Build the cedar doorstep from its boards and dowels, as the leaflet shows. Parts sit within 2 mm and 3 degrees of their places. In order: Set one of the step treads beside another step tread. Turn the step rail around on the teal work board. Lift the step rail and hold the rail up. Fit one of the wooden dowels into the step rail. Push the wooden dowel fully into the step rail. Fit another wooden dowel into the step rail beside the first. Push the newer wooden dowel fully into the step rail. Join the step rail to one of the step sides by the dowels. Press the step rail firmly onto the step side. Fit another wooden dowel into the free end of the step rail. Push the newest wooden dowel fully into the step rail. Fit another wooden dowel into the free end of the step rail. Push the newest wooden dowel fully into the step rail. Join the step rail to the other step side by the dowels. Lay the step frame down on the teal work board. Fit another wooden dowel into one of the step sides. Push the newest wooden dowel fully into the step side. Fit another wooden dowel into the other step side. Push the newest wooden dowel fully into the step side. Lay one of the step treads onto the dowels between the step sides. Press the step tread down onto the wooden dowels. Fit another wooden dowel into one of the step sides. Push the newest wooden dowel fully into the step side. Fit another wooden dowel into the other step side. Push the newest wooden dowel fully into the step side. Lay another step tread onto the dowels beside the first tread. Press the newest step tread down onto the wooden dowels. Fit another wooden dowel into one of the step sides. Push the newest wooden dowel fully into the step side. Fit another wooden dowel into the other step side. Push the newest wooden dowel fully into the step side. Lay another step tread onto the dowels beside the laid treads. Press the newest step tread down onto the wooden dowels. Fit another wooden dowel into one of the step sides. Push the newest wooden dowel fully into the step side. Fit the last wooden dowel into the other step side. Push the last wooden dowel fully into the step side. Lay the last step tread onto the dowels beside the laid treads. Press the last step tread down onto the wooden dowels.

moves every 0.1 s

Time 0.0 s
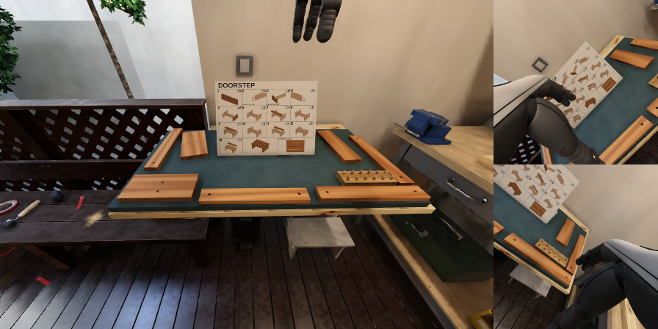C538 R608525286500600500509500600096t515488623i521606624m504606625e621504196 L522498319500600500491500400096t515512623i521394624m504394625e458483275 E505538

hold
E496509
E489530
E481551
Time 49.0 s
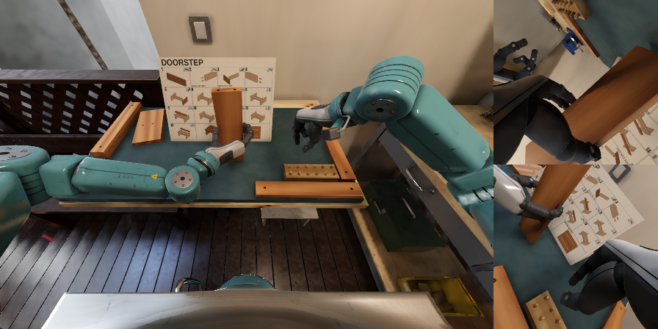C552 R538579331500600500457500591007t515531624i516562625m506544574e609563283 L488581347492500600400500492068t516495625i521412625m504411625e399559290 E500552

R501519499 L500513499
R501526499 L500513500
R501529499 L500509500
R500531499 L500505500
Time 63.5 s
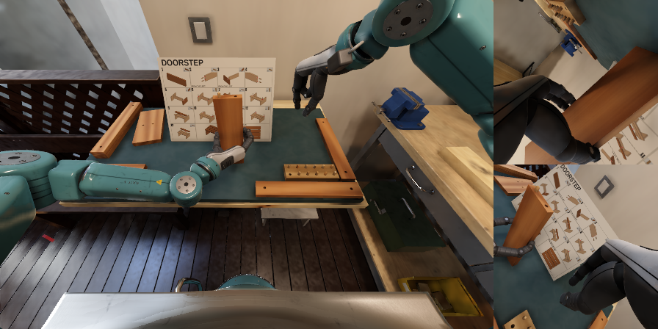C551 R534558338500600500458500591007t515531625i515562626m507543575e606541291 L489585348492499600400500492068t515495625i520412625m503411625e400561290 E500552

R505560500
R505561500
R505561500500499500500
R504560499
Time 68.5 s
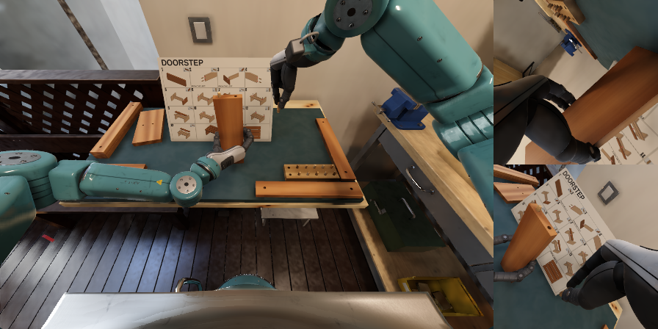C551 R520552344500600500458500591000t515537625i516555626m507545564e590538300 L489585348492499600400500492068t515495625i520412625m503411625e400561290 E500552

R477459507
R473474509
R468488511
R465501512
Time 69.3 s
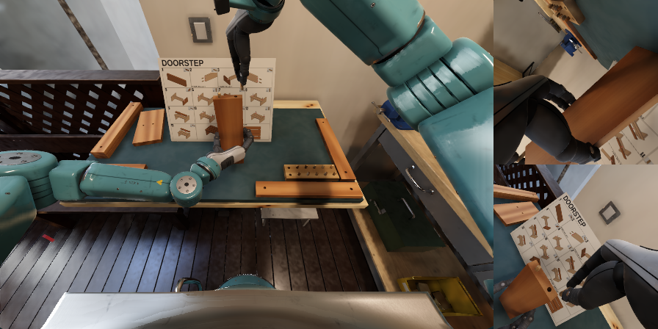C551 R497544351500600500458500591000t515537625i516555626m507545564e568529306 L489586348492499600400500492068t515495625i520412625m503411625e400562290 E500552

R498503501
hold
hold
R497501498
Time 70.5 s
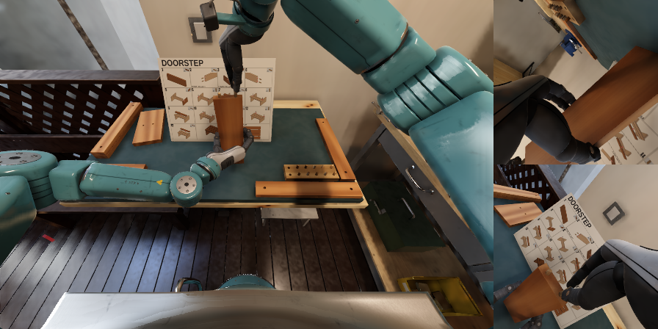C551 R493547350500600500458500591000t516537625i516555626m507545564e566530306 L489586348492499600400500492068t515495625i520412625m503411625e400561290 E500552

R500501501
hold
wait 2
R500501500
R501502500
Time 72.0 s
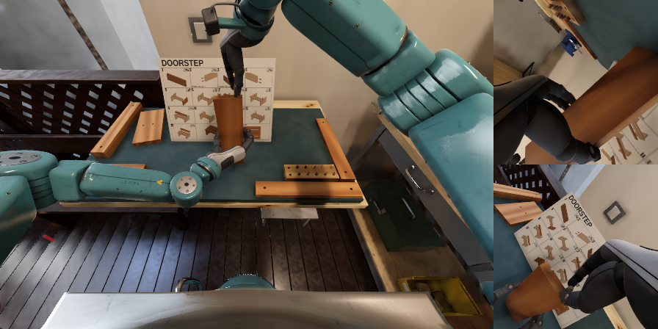C551 R494548350500600500458500591006t516531625i516560626m507544565e566531306 L489586348492499600400500492068t515495625i520412625m503411625e400562290 E500552

Rt500498500m500498505
Ri500502500m500498504
Rt500501500m500499504
Ri500499500m500500502
Rm500500502
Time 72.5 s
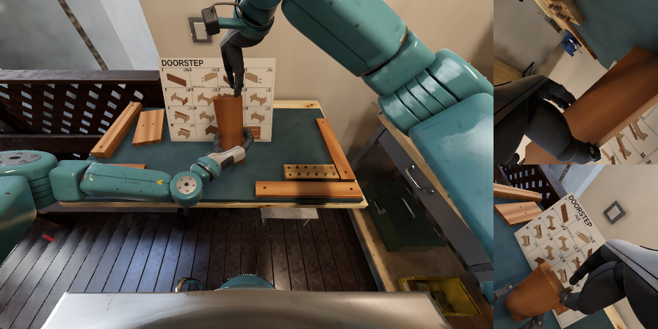C551 R494548350500600500458500591007t515531625i515563625m507542571e566531306 L489586348492499600400500492068t515495625i520412625m503411625e400561290 E500552

Rm500500502
R500498501
R500493500m499501502
R501489498 Lt505455490
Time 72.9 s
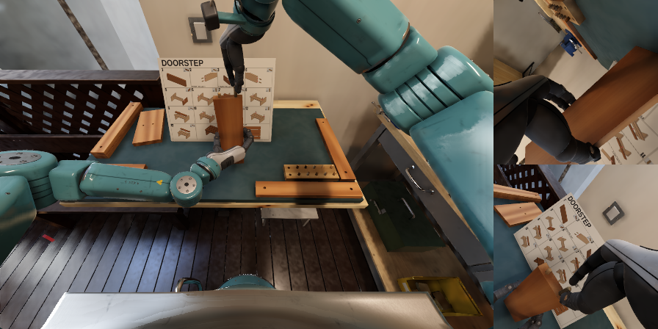C552 R494546350500600500458500591006t515531625i515562625m506542573e566530306 L489586348492499600400500492068t515495625i520412625m503411625e400562290 E500552

R503491493
R506497489m500501501
R505504490
R503508495
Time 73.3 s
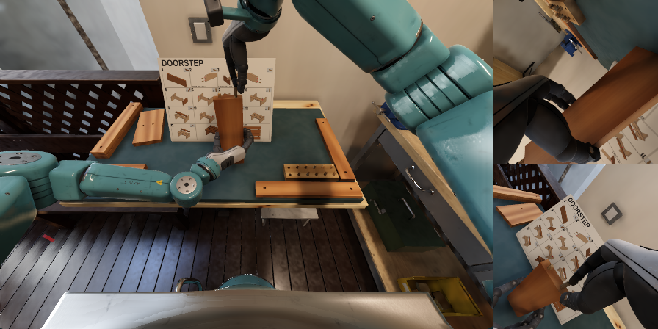C551 R495545346500600501458499591007t515531625i515563625m506543574e568530306 L489586347492499600400500492068t515495625i520412625m503411625e400562290 E500552

R501511498
R501514500
R501517501
R501519502
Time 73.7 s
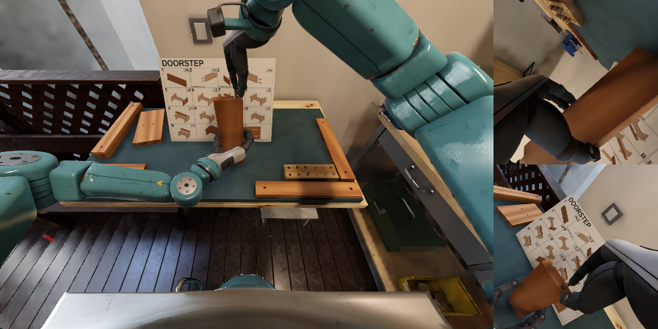C551 R495547346499600502458497591006t515531625i516561625m506543574e570532306 L489586347492499600400500492068t515495625i520412625m503411625e400562290 E500552

R501521501
R501524501
R501525501i499503502
R501527501i499505503
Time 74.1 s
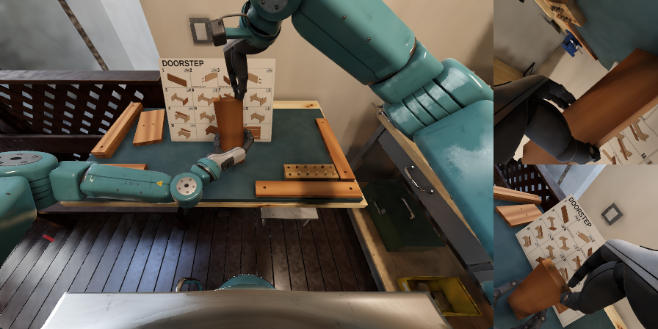C551 R495549346498600504458496591004t515531625i516557623m506543574e571534306 L489586347492499600400500492068t515495625i520412625m503411625e400562291 E500552

Ri499507503
Ri498510503
R502524502i498512504
Ri498513504
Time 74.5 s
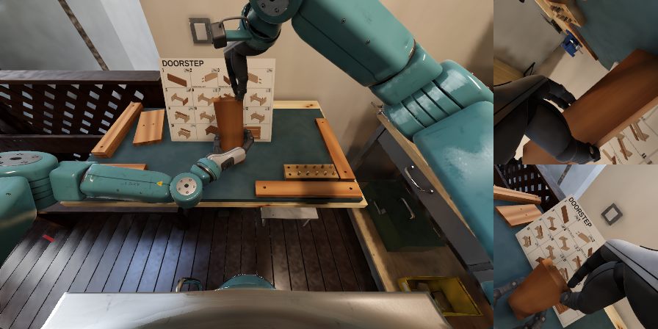C551 R495549346497600504458495591004t516531625i516557624m506543574e571534306 L489586347492499600400500492068t515495625i520412625m503411625e400562291 E500552

Ri498514504
Ri498514503
R501523501i498514503
R501515501i498514503
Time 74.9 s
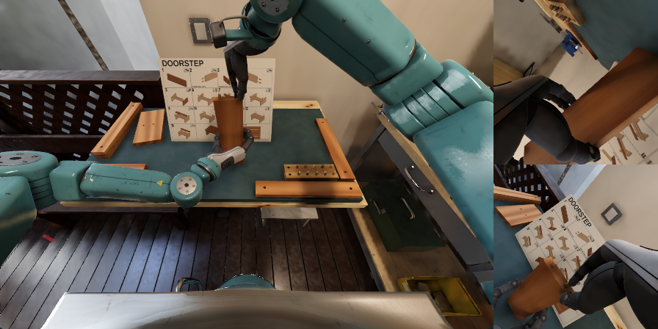C551 R495549346498600504458496591006t516531625i515561625m506544574e571534306 L489586348492499600400500492068t515495625i520412625m503411625e400562291 E500552

R501506501
R503494501i498511502
R506482499i499507501
R514479493i500499500e511485497
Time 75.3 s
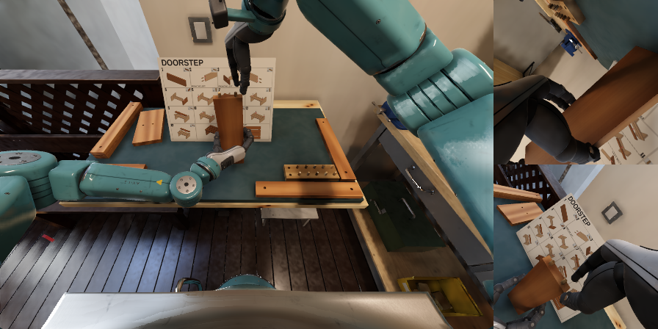C552 R498544345500600501458499591012t516531625i514573628m506544574e570531305 L489585348492499600400500492068t514495625i520412625m503411625e400562290 E500552

R524485487i501492498e520490496 L499502499
R536489481i501491498 L500494499
R543490477i501493498 L500485499
R543491476e540497487 L501474498
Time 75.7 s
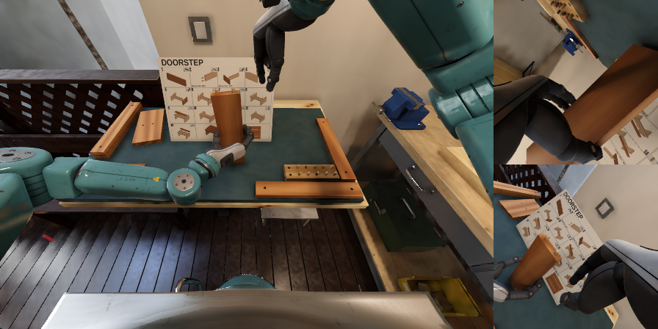C552 R513539336500600501458499591007t515531625i515563626m506543574e583529302 L489581347491500600400500491068t518495625i521412625m503412625e400560290 E500552

R538492479e539491484 L501470497
R528494484 L501473498
R518496490 L501480499
R509498495 L500490500
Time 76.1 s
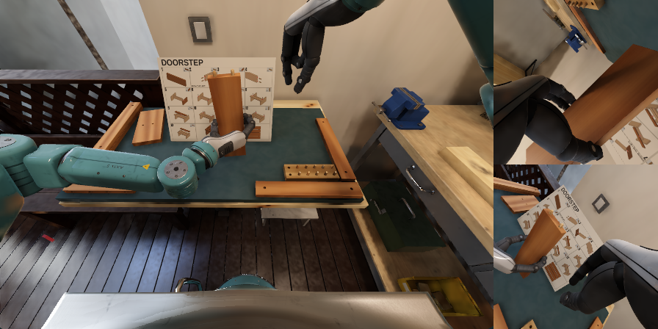C552 R524536330500600501458499591007t515531625i515563625m506543574e595527297 L489571346492500600400500492068t518495625i521412625m503412625e399554291 E500552

Lt500455490
hold
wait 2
R500501500
L500501500
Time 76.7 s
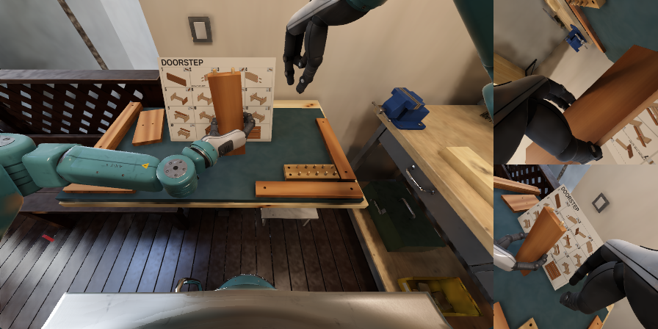C552 R524536330500600500458500591007t515531625i515563625m506543574e596527297 L489571346491500600400500491068t518495625i521412625m503412625e399553291 E500552

R500501500 Lt499455490m501516498
hold
hold
B502501505
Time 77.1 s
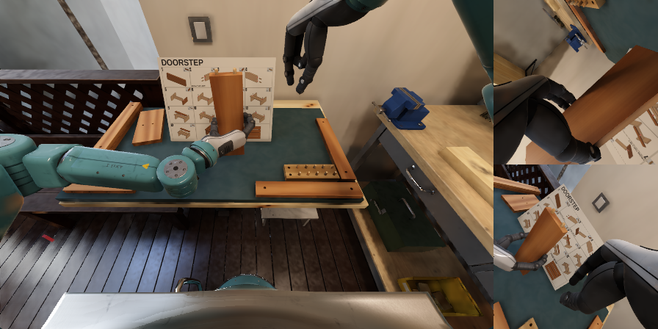C552 R524536330500600500458500591007t515531625i515563625m506543574e596527297 L489571346492500600400500492068t515495625i521412625m504411625e399554291 E500552

B508506518
B514512536
B520518550
B523520558
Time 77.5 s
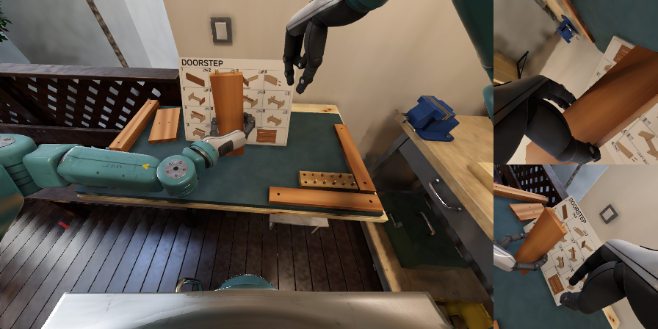C552 R524537330500600500458500591007t515531625i515563625m506543574e592527300 L489571346491500600400500491068t515495625i521412625m504411626e395554291 E500552

B523520559
B520518552
B515513538
B507507520
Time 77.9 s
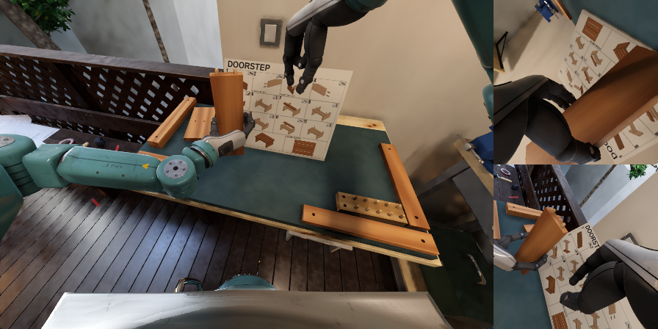C552 R524537330500600500458500591007t515531625i515563625m506543574e596527296 L489571346492500600400500492068t515495625i521412625m504411626e399554291 E500552

hold
hold
hold
hold
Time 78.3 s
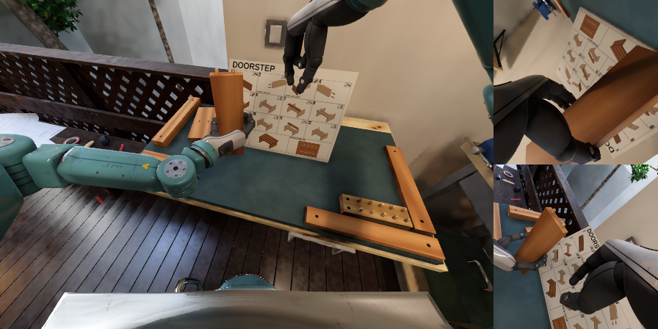C551 R524536330500600500458500591007t515531625i515563625m506543574e595527297 L489571346492500600400500492068t515495625i521412625m504411626e398554292 E500552

hold
hold
hold
Le499509497
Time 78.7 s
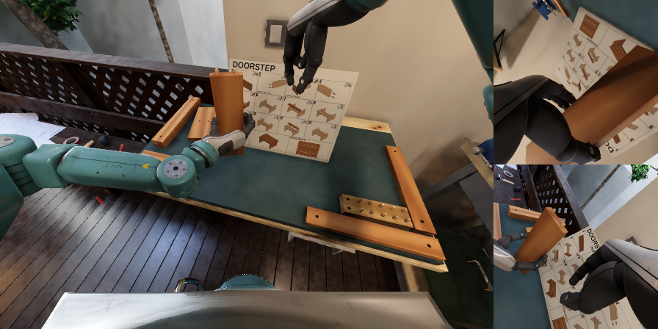C552 R524537330500600500458500591007t515531625i515563625m506543574e596527297 L489571346492500600400500492068t515495625i521412625m504411626e399554292 E500552

L500500500e497522491
Lt503455490e497530487
Le499532485
Le501532484
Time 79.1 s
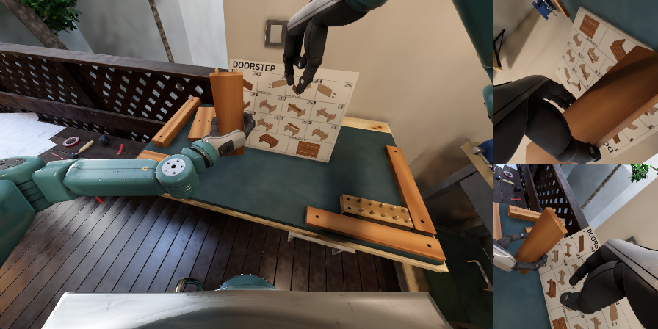C552 R524536330500600500458500591007t515531625i515563625m506543574e596527297 L489571346491500600400500491068t515495625i521412625m504411626e398565287 E500552

Le503532484
Le505531484
Le507531483
Le509530482
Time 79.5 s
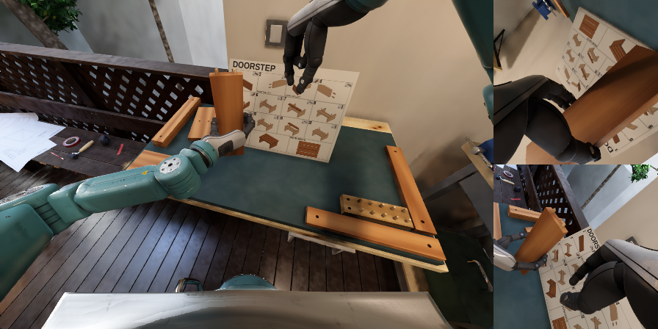C552 R524536330500600500458500591007t515531625i515563625m506543574e596527297 L489571346492500600400500492068t515495625i521412625m504411626e400578280 E500552

Le511529482
Le511524484
hold
hold
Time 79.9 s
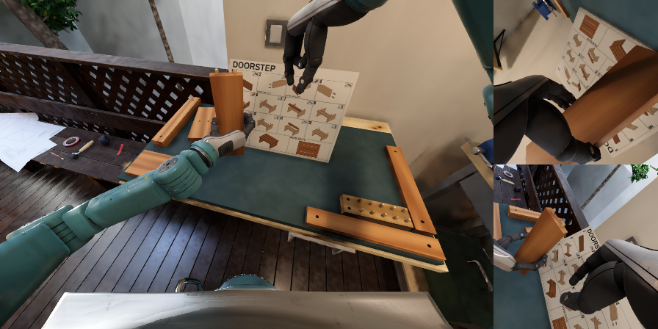C552 R524537330500600500458500591007t515531625i515563625m506543574e596527297 L489571346492500600400500492068t515495625i521412625m504411626e404587274 E500552

hold
hold
R500500502501496501500 L496499500500502496500
R501500504502491502500 L492497499499505491500
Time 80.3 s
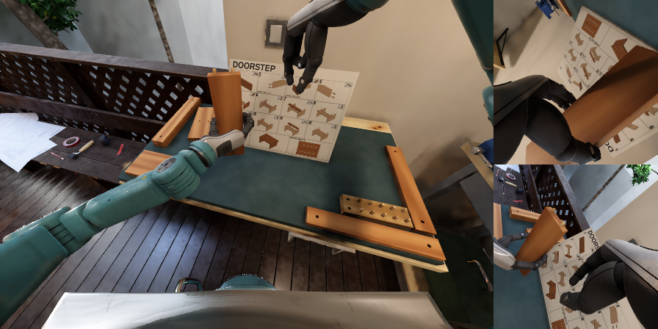C552 R524537330499600501454499589007t515531625i515563625m506543574e596527297 L488571346494501600400504494068t515495625i521412625m504411626e403587273 E500552

R501500506502486504500 L488497498497509485500
R502500508503481505500 L484496498497511481500
R502500510504477506500 L481495498497513478500
R502500511504475506500 L479495498497514476500
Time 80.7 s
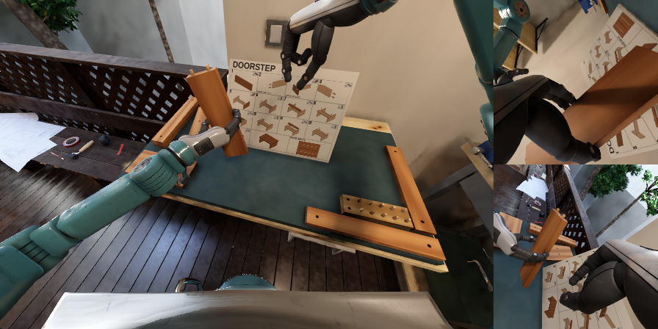C552 R525537334491599504431490572007t515531625i515563625m506543574e600533295 L482569345512505599406533510068t515495625i521412625m504411626e395588263 E500552

R502500512504474506500 L479495499496515475500
R502501512504474507500 L479495499496515475500
R502502512504475507500 L479496498495514475500
R502504511504477506500 L479497498493514476500
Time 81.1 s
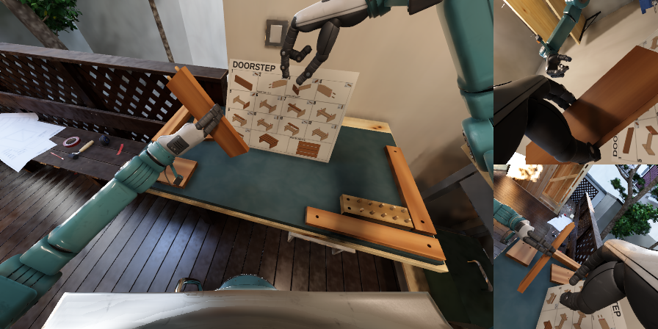C552 R525537339479598504411479541007t515531625i515563625m506543574e600540295 L473568344535504594428566524068t515495625i521412625m504411626e394593252 E500552

R502512510504481504500 L479497498491514477500
R501522509503485503500 L480497499489514477500
R501532507502490502500 L480498499487514478500
R501537505501495501500 L480499499486514479500
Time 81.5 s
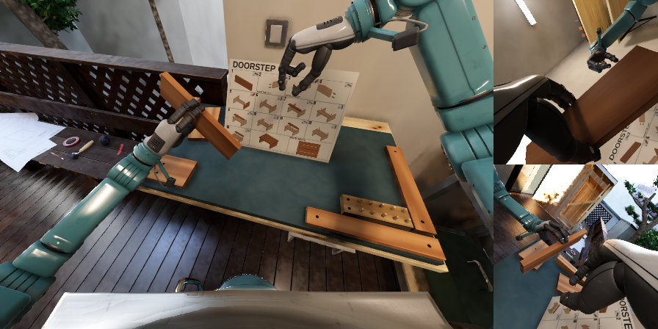C552 R525548343474597503406474522007t515531625i515563625m506543574e598548295 L465567343555505583460589522068t515495625i521412625m504411626e393593249 E500552

R501532503 L480500499485514480500
R500522501 L480500500485514480500
R500511500500500500500 L480500500484514481500
L480500500483514482500
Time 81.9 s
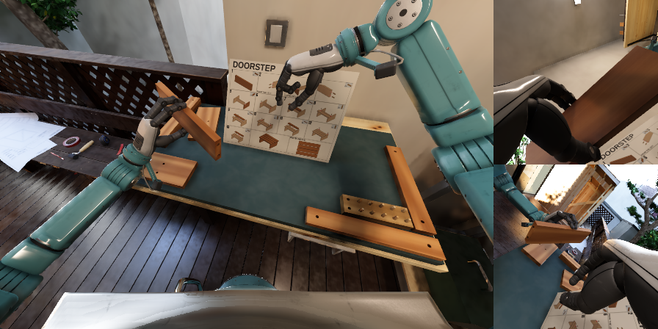C552 R525556343474596503406474521007t515531625i515563625m506543574e599554293 L457567343573504568491599505068t515495625i521412625m504411626e390590249 E500552

L480500500481514483500
L480499499480514485500
L480499500479514487500
L480500500478514488500
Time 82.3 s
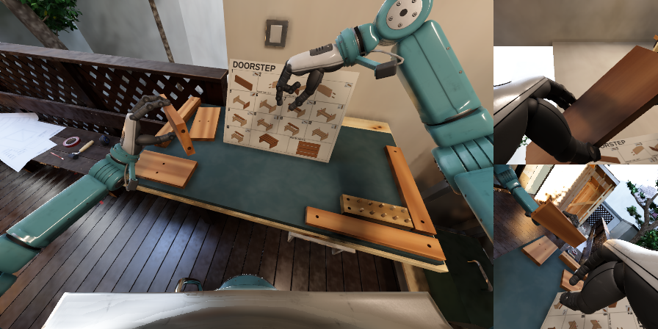C552 R526556343474596503406474521007t515531625i515563625m506543574e599554293 L449567342587504550510596474068t515495625i521412625m504411626e384584249 E500552

L481500500477515489500
L481499500477515489500
L480500500477514490500
L481502500476514491500
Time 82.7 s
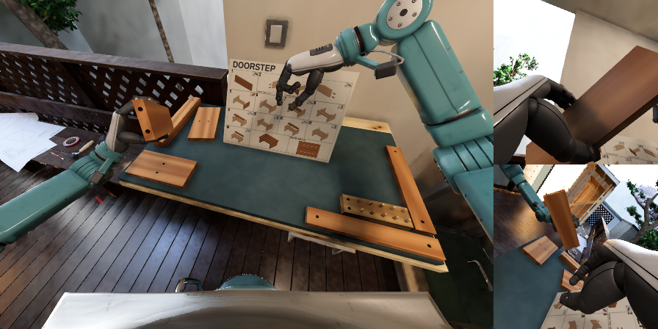C552 R526556343474596503406474521007t515531625i515563625m506543574e599554293 L441567341596504528514579441068t515495625i521412625m504411626e377574249 E500552

L481502500475514493500t504455490m500516497
R498501500 L481503500475514495500
R491505499500501500500 L480505500475514498500
R482510499500502500500 L481506500475515500500
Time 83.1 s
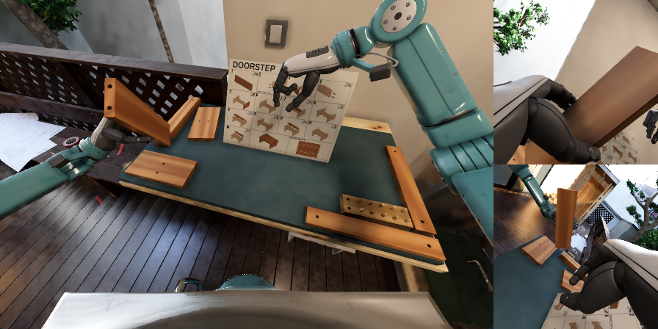C552 R523557343474596504406474522007t515531625i515563625m506543574e599554294 L432569340600505506503551414068t515495624i521412625m504411625e372563251 E500552

R470517498500504500500 L481506501474515500500
R461524498500505500500e486509505 L482506501474514500500
R453528497500506500500 L482506500475513501500
R449530497500506500500 L484506500477513501500
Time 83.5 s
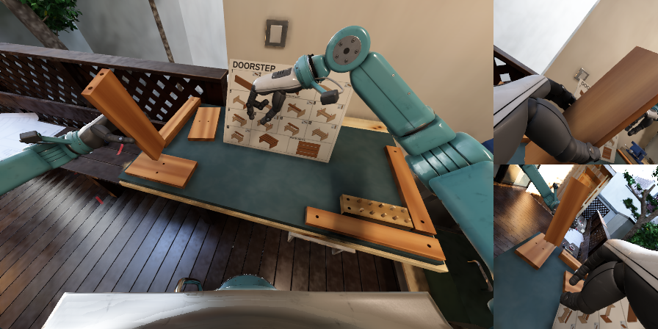C552 R505567342475597505408474529007t515531625i515563625m506543574e592558296 L424572339599504483483517403068t515495624i521412625m503411625e372557255 E500552

R447531497500507499500 L487505500481511500500
R447532497500507499500 L491504501487508500500
R447531497500507500500 L496506500493504501500
R448531497500507500500 L499509500
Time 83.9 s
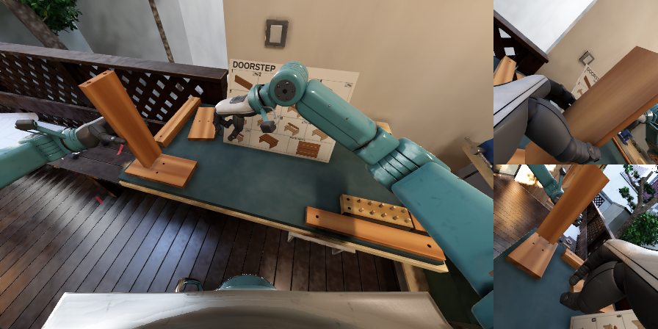C552 R482581341477597507411476538007t515531625i515563625m506543574e578564299 L421574339596501473473500404068t515495625i521412625m503411625e373557260 E500552

R452528497501506500500 L500513500500500501500
R459524497501505500500 L500516500
R470518498500504500500 L500511500
R480512499500503500500
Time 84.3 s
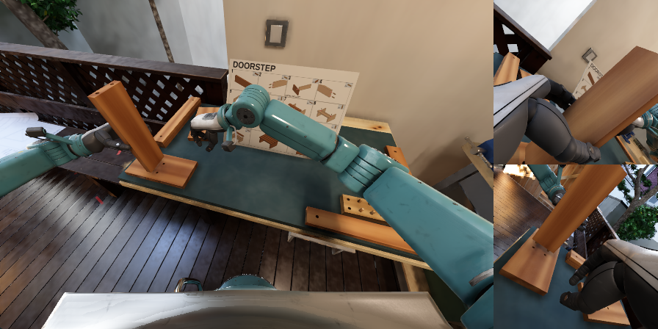C552 R467590340478597508413476544007t515531625i515563625m506543574e564569299 L421580339596501473473500404068t515495625i521412625m503411625e375559261 E500552

R490506500
hold
hold
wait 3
R501500499 L500499499
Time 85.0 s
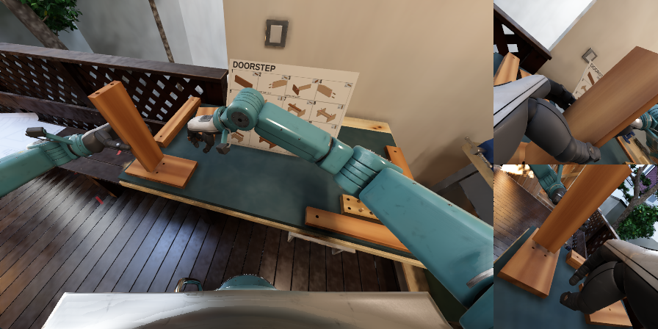C552 R465591340478597509414476545007t515531625i515563625m506543574e561569299 L421579339596502473473500404068t515495625i521412625m503411625e375559261 E500552

hold
hold
hold
L503503500
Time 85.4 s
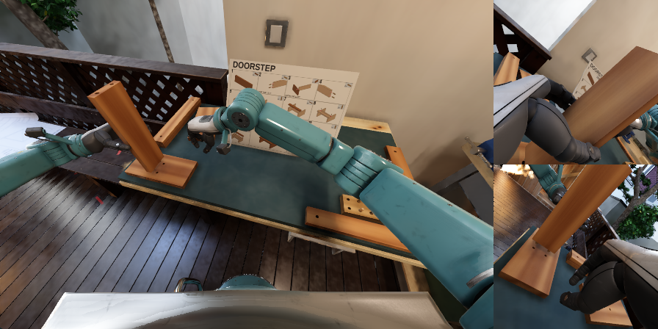C552 R465591340478597509414476545007t515531625i515563625m506543574e562569299 L421579339596502473473500404068t515495625i521412625m503411625e375559261 E500552

L506506500
L505505500
hold
hold
hold
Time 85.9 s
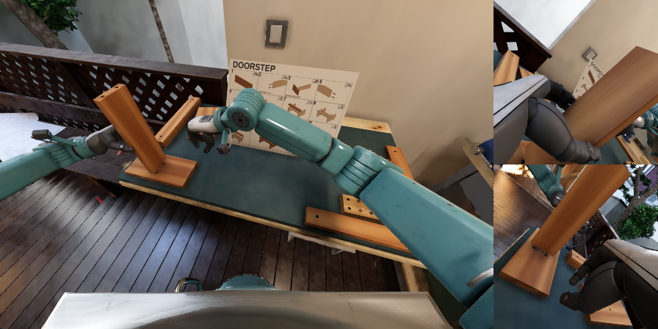C552 R465591340478597509414476545007t515531625i515563625m506543574e562569299 L423581339596501473473500404068t515495625i521412625m503411625e375560261 E500552

L500500500
L500501500
hold
L499501499
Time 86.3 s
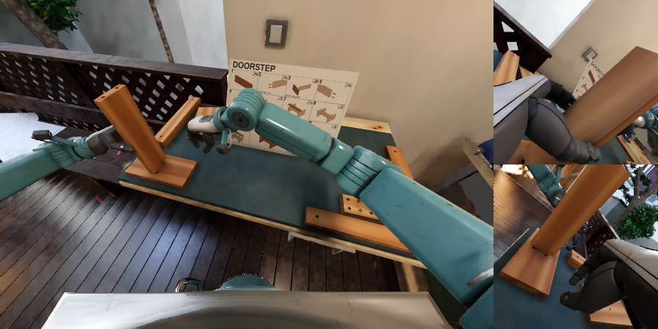C552 R465591340478597509414476545007t515531625i515563625m506543574e562569299 L423581339596501473473500404068t515495625i521412625m503411625e375560261 E500552

L499502500
L500504500
L501505500
L500504500
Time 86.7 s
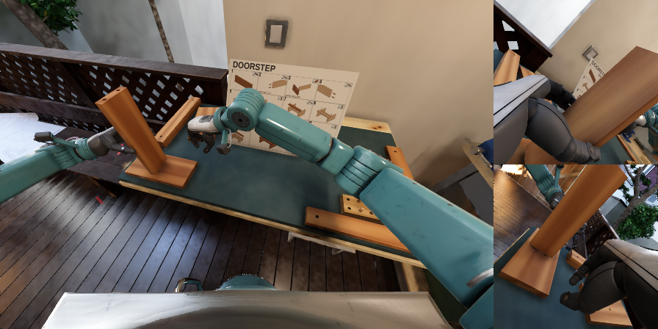C552 R465591340478597509414476545007t515531625i515563625m506543574e562569299 L423583339596502473473500404068t515495625i521412625m503411625e375561262 E500552

L500503500
L500503500
L500505500
L500506499
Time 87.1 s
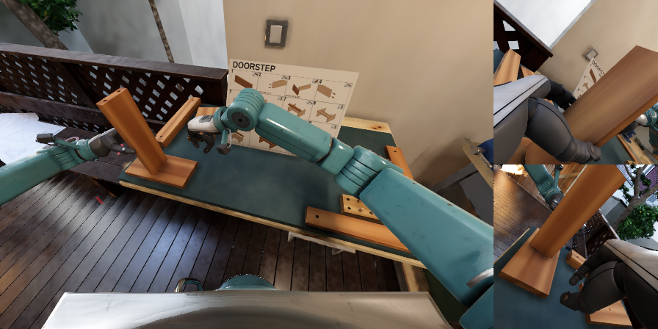C552 R465591340478597509414476545007t515531625i515563625m506543574e561569299 L422584339596501473473501404068t516495625i521412625m504411625e376562262 E500552

L500507499
L500508499
L501509499
L501510499
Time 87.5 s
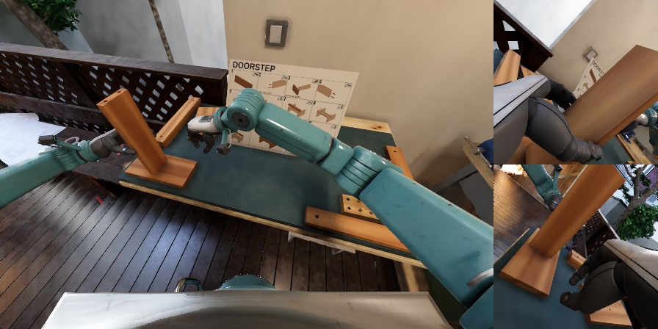C551 R465591340477597509414476545007t515531625i515563625m506543574e561569299 L422585339596501473473501404068t518495625i522412625m505411625e376562263 E500552

hold
L500508499
hold
hold
L501497499
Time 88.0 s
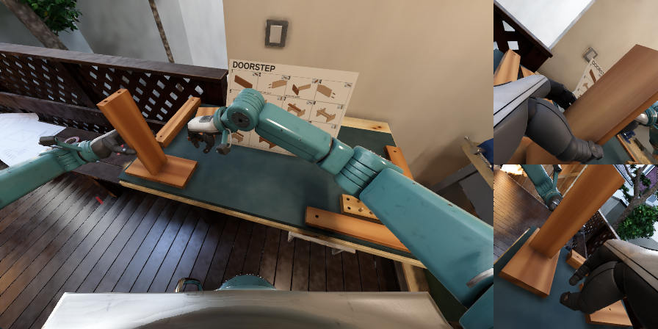C551 R465591340477597509414476545007t515531625i515563625m506543574e561569299 L422585339596501473473502404068t519495625i522412625m505411625e377563263 E500552

L501487499
L500475499
L500467500499500500500
L500470500
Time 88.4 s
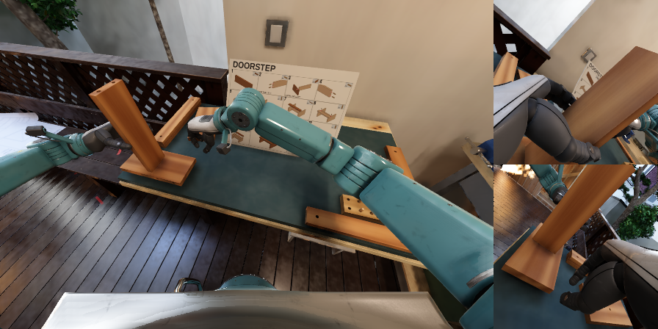C552 R465591340478597509414476545007t515531625i515563625m506543574e562569299 L423578339596502473473500404068t515495624i520412625m503411625e374558260 E500552

L500476500
L500486500
hold
hold
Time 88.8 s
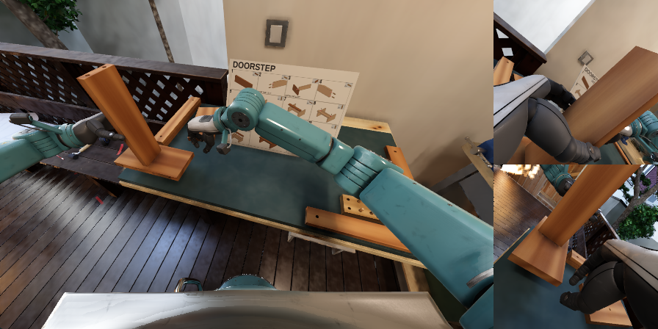C552 R465591340478597509414476545007t515531625i515563625m506543574e562569299 L423570339596501473473499404068t515495624i520412625m503411625e373555259 E500552

hold
hold
B498500495
B493501482
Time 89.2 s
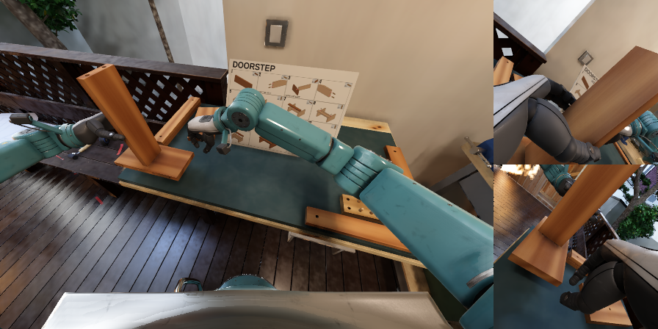C552 R465591340478597509414476545007t515531625i515563625m506543574e562569299 L423571339596501473473499404068t515495624i520412625m503411625e373555259 E500552

B487501464
L501498499 B483502449
B480503442
B479503442
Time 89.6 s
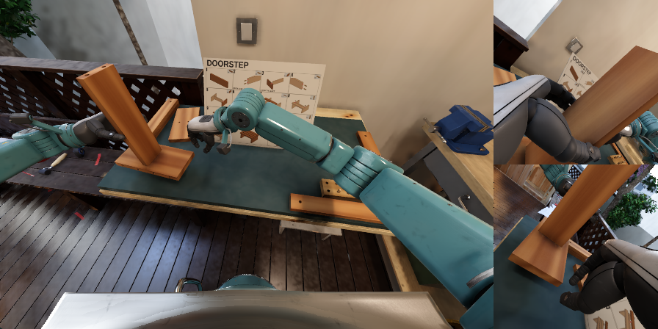C552 R465591340477597509414476545007t515531625i515563625m506543574e561569299 L423570339596501473473499404068t515495624i520412625m503411625e372555259 E500552

B482503448
B487502462
B493501480
hold
